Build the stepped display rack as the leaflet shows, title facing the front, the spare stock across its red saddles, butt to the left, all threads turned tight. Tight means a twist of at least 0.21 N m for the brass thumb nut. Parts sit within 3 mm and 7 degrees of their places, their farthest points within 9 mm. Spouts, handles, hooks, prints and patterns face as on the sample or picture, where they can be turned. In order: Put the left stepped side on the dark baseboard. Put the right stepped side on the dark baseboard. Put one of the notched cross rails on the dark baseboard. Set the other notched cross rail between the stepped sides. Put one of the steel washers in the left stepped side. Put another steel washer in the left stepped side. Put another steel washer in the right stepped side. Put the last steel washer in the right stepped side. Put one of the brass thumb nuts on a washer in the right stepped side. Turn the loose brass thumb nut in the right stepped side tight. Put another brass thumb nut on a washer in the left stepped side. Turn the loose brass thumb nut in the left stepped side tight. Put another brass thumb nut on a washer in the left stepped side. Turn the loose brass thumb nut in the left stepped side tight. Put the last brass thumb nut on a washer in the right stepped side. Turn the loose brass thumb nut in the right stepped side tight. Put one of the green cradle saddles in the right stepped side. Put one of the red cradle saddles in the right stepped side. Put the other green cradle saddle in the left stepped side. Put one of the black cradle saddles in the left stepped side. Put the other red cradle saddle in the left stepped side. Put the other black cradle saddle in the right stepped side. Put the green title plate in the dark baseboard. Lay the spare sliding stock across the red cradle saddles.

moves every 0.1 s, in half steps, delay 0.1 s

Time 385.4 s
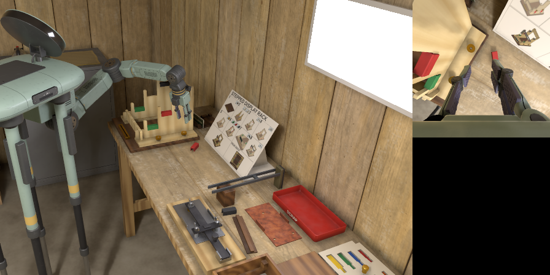C529 R487723696513597522585501447043e398675726

R558584480500480500500
R546582485500484500500
R528564492500488498500
R513542499
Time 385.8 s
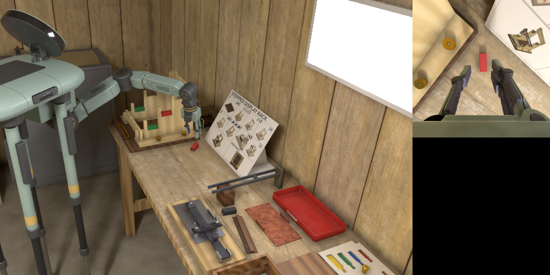C529 R498741692509597524591501459043e411683719

R506518501500498498500
hold
hold
hold
R499510504
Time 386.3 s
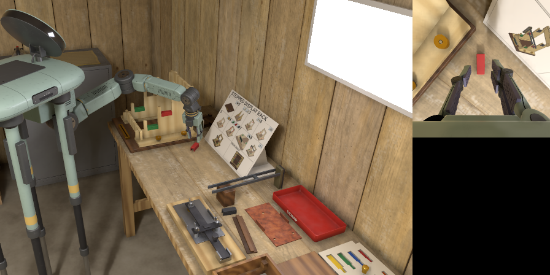C529 R499745692510597524592500461043e413686718

R501522506500500500490
R501540506
R501550506
R501544504
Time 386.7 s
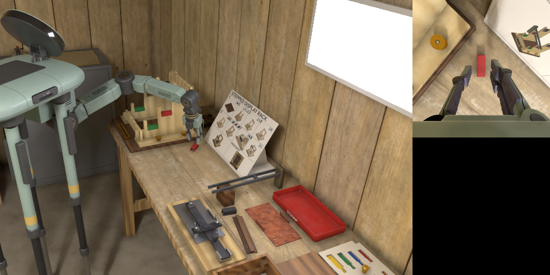C529 R499749693510597524592500461036e413688719

R500532502
R500522500
R500516500
R500508500
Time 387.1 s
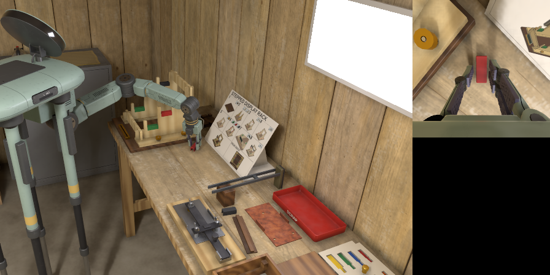C529 R499757693510597524592500461033e413692720

hold
hold
R500500500498500500480
hold
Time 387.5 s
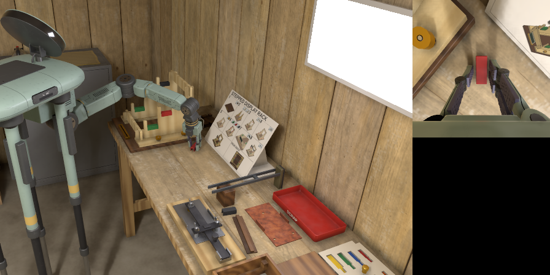C529 R499758693510597524592500461032e413692720

hold
hold
hold
hold
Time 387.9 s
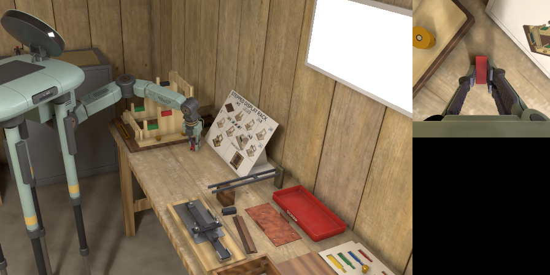C529 R499758693510597523592500461022e413693720

hold
hold
R500486500
R500474500
R498472500
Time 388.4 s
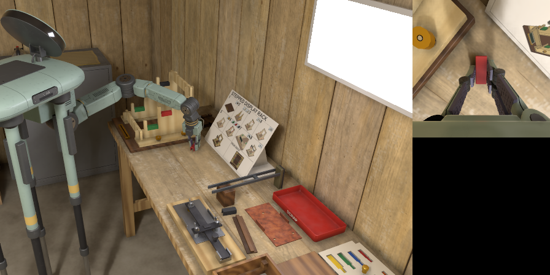C529 R499757693510597523592500461021e413692720

R492474500502502500500
R473464500502506500500
R455450501500508500500
R432442502498510500500e445470537
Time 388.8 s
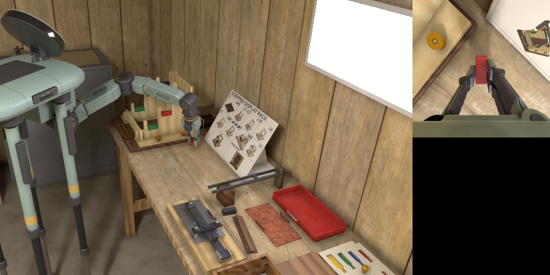C529 R497750693511596524591500459021e411688721

R418446503500510502500
R409452505500510502500
R405452504500510502500
R403456506500508502500
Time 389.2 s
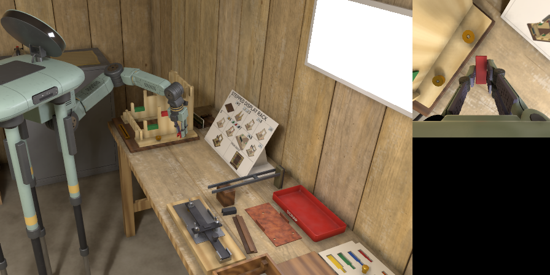C529 R480738694513596523588499452021e396681730

R400458507500510502500
R404460510499510504500
R405458514499512504500e414492529
R403454522500514502500e406500529
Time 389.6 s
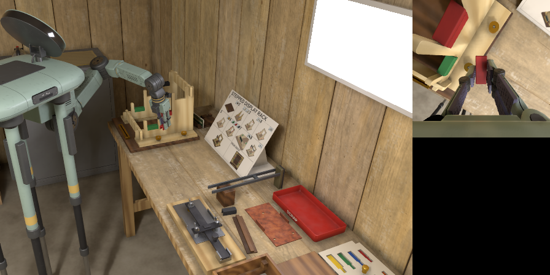C529 R459729695515596522584499446021e378675736

R409454534500518502500
R428452552500522502500
R452454572500524502500
R474460591500526502500
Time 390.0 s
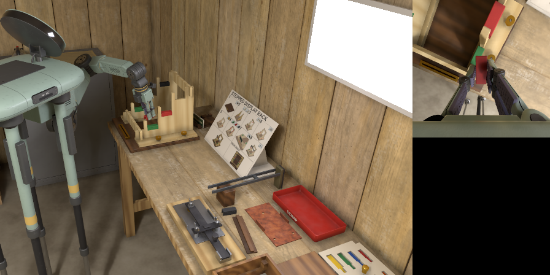C529 R440719702518596520576500435021e357676742

R493468601500524502500
R500474606502522500500e466536513
R502480607502520500500e472526508
R498484604502518500500e464498496
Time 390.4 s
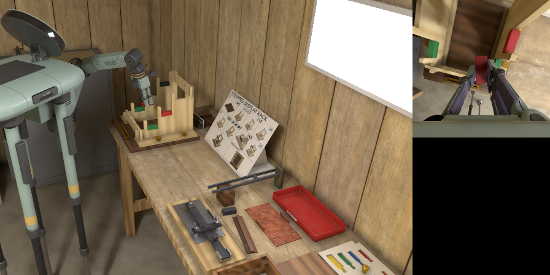C529 R437712723520597516563500422021e346683745

R496484604502518498500e466494495
R494484605502516498500
R493486607500516498500
R493490601500514500500
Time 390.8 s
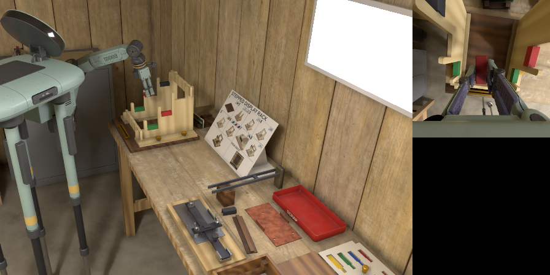C529 R436708746522597513552500415021e340684745

R493492592502514500500
R496498569502510500500
R497504542502506500500
R498504520
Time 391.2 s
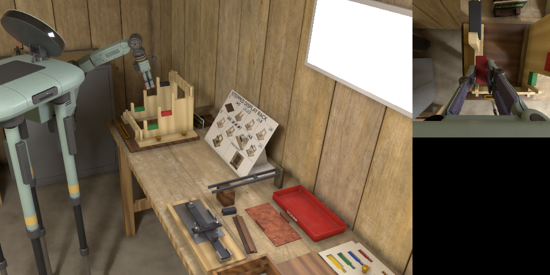C529 R435706765523597510543499410021e340687746

hold
hold
hold
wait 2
R510502502
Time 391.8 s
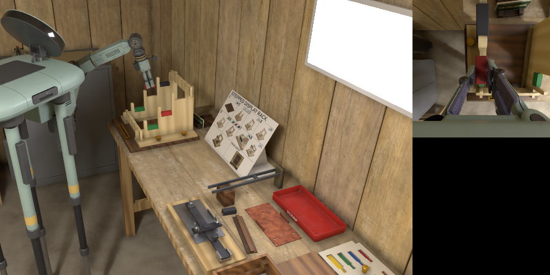C529 R434707768523597511542500409021e340687746

R518504504500502500500
R516510503
R506516501
R500528500
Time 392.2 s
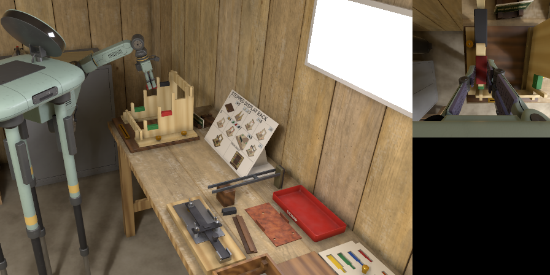C529 R437708768523597511541500409021e342687746

R500540500
R500544500
R500546500
R500540502
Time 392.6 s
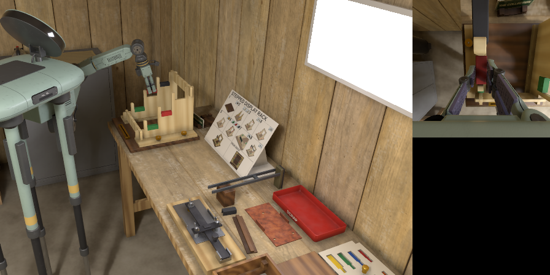C529 R437716768523597511542500409021e340691747

R500532502
hold
R502512500
hold
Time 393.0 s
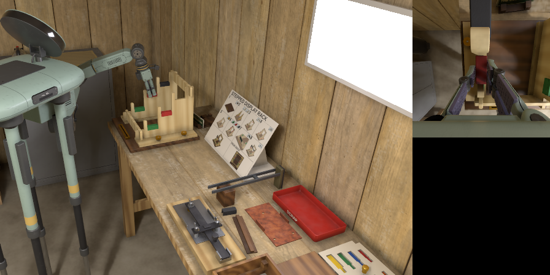C529 R437720768523597511541500409021e339694747

hold
R500518500
R500528500
R502530498
R502524498
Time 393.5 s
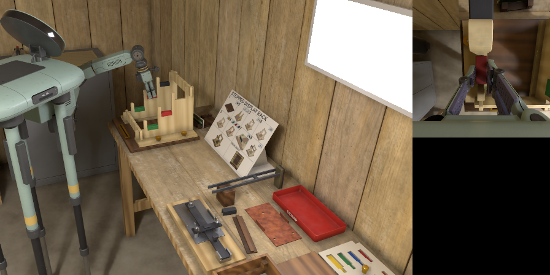C529 R437723768524597511542500409021e339695747

hold
hold
R502512498498500500511
R502504498
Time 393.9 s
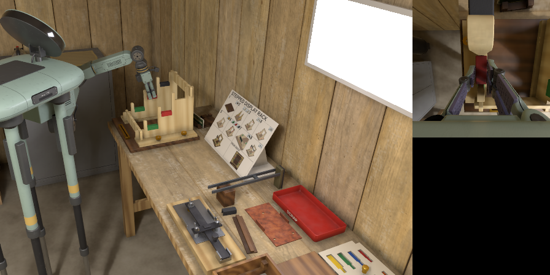C529 R437723768524596511542500409021e338695748

hold
hold
hold
hold
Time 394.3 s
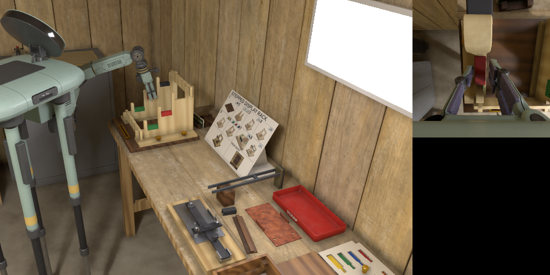C529 R437723768524597511542500409033e339696748

R498486500
R498470500500500500504
R498460500
R498460498
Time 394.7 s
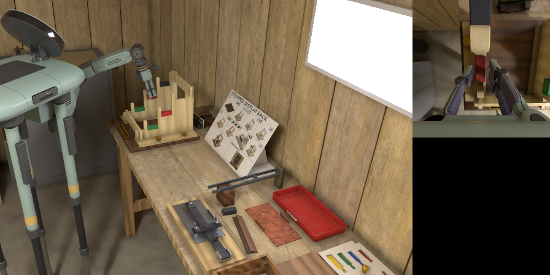C529 R437719768524597511542500409034e339694747

R498458491e509484498
R497456483
R501454459
R502452431500502502500
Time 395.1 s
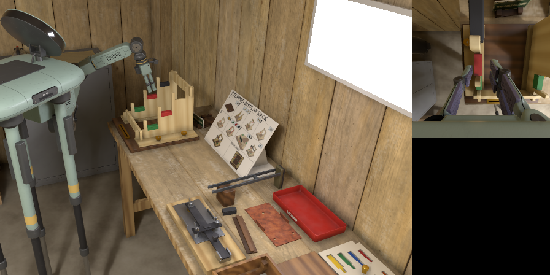C529 R436710765524596511542500409037e340690746

R505460411
R507474399500504500500
R508490397
R510500394
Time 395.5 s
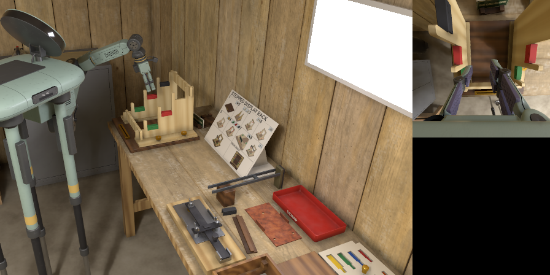C529 R437703745524596511540500408037e341683745

R510506396498502500500
R512514394498504500500
R515524399e533494499
R517534401500502502500e541496499
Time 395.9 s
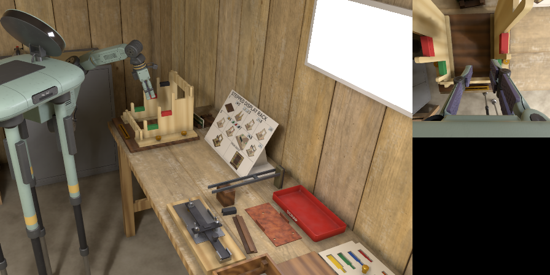C529 R440705723524596510538500408037e345680744

R521542402500504502500
R524546409498506500500
R527548414498506500500
R527546424498506500500
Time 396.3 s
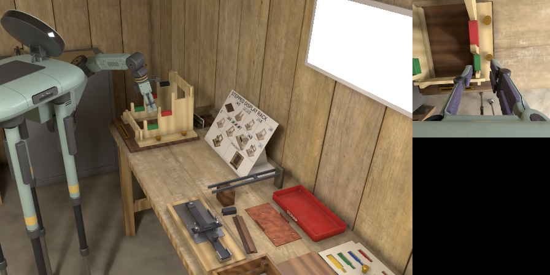C529 R445714702524597510536501407037e354678743

R520534443
R512520464498504500500
R505508485
hold
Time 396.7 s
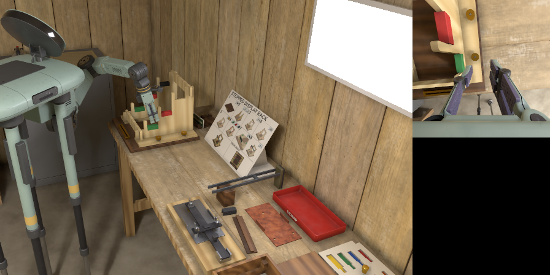C529 R448720692524597509533500406037e363677741

hold
hold
R500500500 B500499500
B499496500
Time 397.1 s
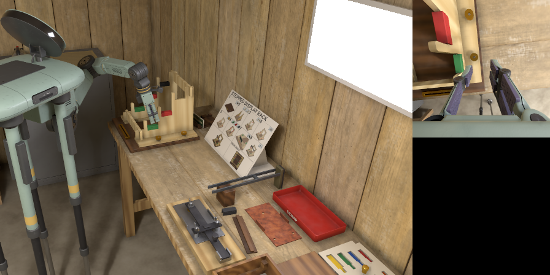C529 R449720691524597508533500405037e364677741

B497492500
B496488500
B495484501
B494480501
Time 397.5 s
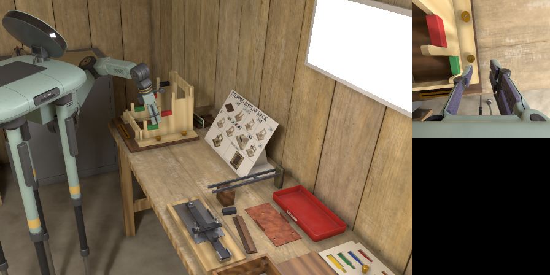C529 R452720689524597508533500405037e366678739

B492476501
B491473500
B490470501
B489467501
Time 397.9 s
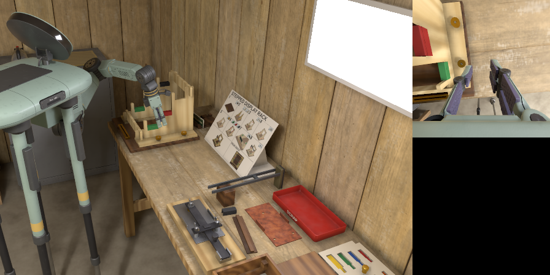C529 R459720681524597508533500406037e373678732

B488465501
B488462501
B487460501
B486458501
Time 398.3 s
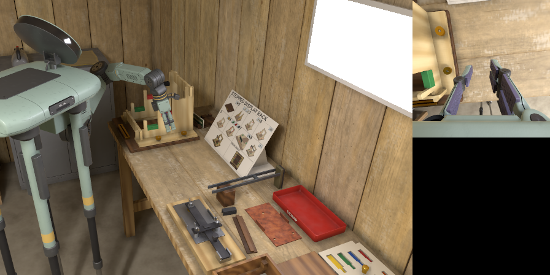C529 R471720670524597508533500406037e384678721

B486457501
B486457501
B486456501
B485455502
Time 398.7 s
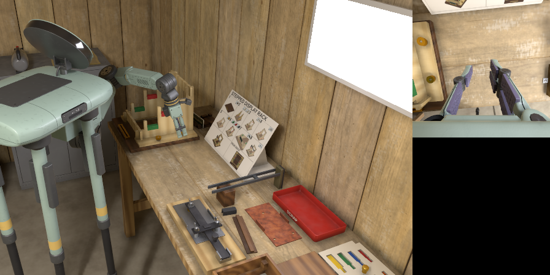C529 R485720657524597508533500406037e398677708

B485455502
B486456501
B487458501
B487459501
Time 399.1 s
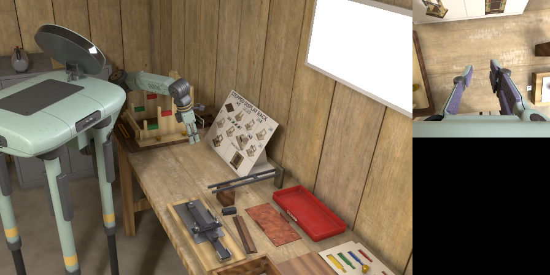C529 R499720643524597508534500406037e412678694

B487461501
B488464501
B489466501
B490469501
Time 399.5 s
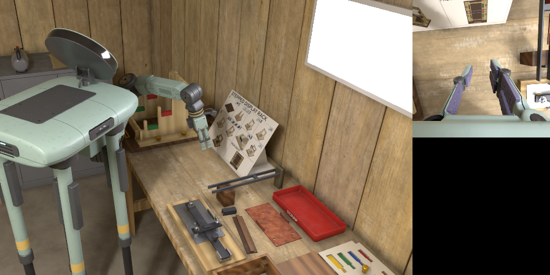C529 R512720632524597509534500406037e425677682

B490472501
B491475501
B493478501
B495482500
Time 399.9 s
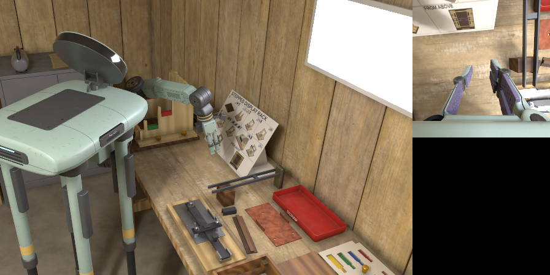C529 R521720623524597509534500406037e434677673

B496486500
B497490500
B498494500
hold
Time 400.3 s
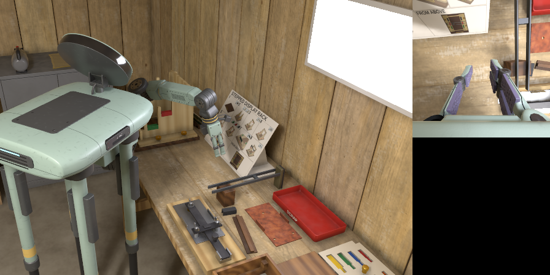C529 R525720620524597509535500406037e439677668

hold
R501502486
R505506468500502500500e531514500
R509512439500504500500e558522496
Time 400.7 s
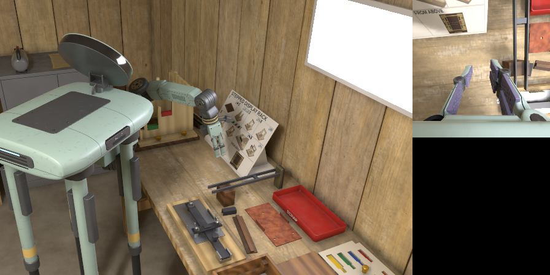C529 R525721618524597509534500406037e440677668

R514518417500504500500e571506484
R515522403500504500500e576486471
R516522397500504500500e589500468
R516524395500504500500e600516462
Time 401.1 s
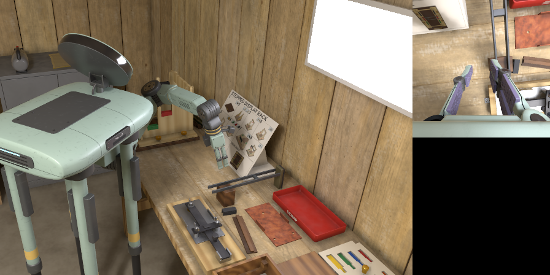C529 R528724599524597508532500405037e454678665

R518524397500504500500e592506454
R516528395500504500500e583492446
R513536402498506498500e573494444
R511554421e563510454
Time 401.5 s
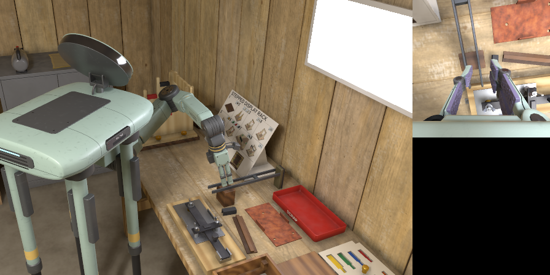C529 R532730577525597508529501404037e474679654

R507566446498502500500
R503560468
R501540488
R500520498
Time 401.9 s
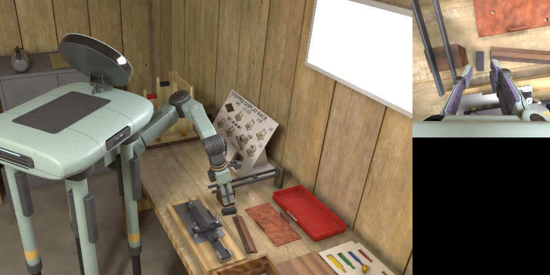C529 R534743566525597507527500404037e485681647

R500506500
hold
hold
R503512503500500500491
R505526505500498500500
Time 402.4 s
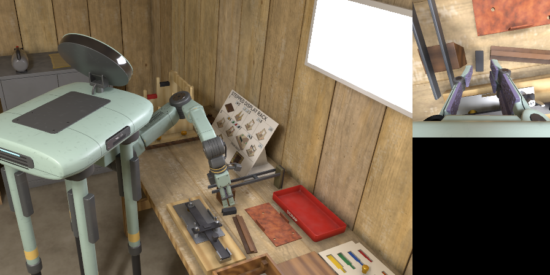C529 R533744566525597507527500404037e486683647

R507540506
R509546506
R509542506
R507530504
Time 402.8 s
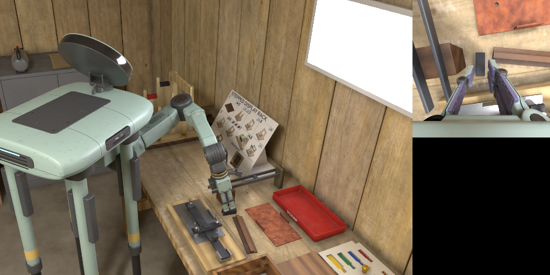C529 R535752568525597507528500404028e487686647

R506522501
R504518501
hold
R502502500
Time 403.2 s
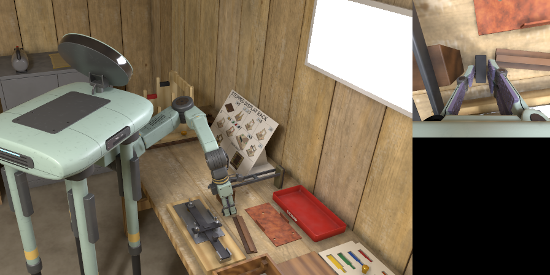C529 R536758568525597507528500404028e488689647

hold
R500500502500498500485
hold
R500500500
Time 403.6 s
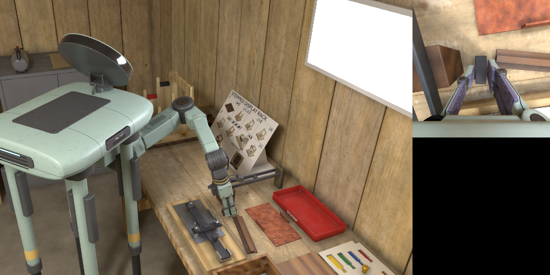C529 R536758568525597507529500404024e488689647

hold
hold
hold
hold
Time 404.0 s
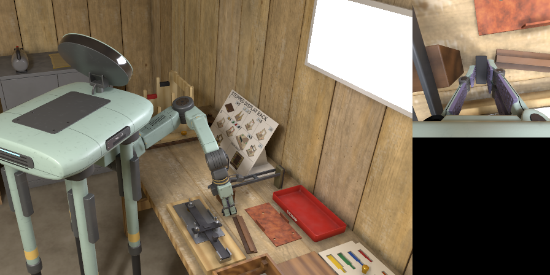C529 R537758568525597507529500404021e488689647

hold
R496484499
R492468498
R486452497
R485444495
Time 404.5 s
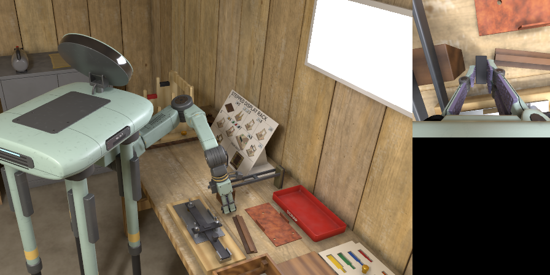C529 R535753568525597507529500404021e487687647

R486450497
R487458503
R483446513
R475426521e473490519
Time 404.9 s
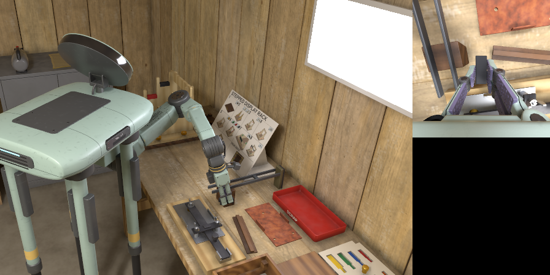C529 R532743568525597507529500404021e485682648

R467418538e461496530
R464422556e445492539
R461428576e429494546
R461438586e420502550
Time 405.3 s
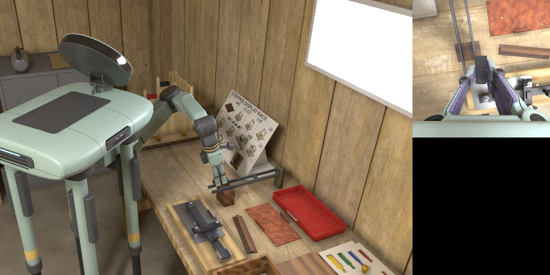C529 R525725577526596507529499404021e475679654

R463452594502498502500e415512551
R463462598502496500500e414520547
R464468601e409522544
R464472603502496502500e396508535
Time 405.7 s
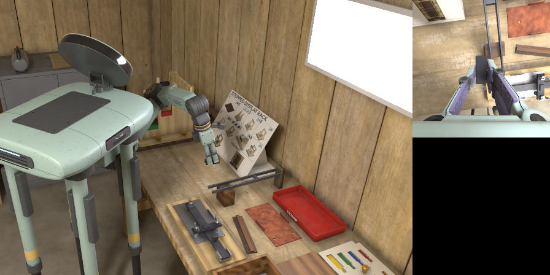C529 R517715598526596507530499405021e457682665

R464474603502496502500e382492524
R463474605500496500500e382496516
R460472602500494500500e384494506
R459472598e396494498
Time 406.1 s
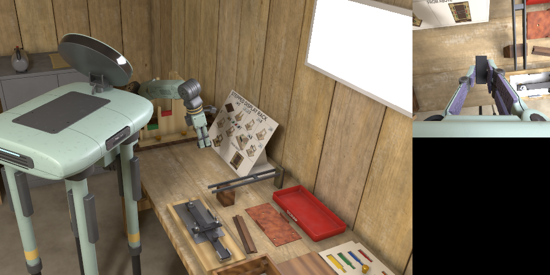C529 R508709620525597508533499405021e433683671

R457466595502494500500e400486489
R455464595502494500500e413494487
R457466597502494500500e422494483
R463472598e430492481
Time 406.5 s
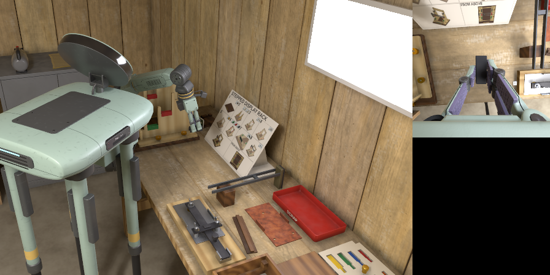C529 R499702641525596509536499407021e411681669

R468476602502496500500e450502487
R470480604e456496485
R471482606e459488481
R471482606502498500500e474494488
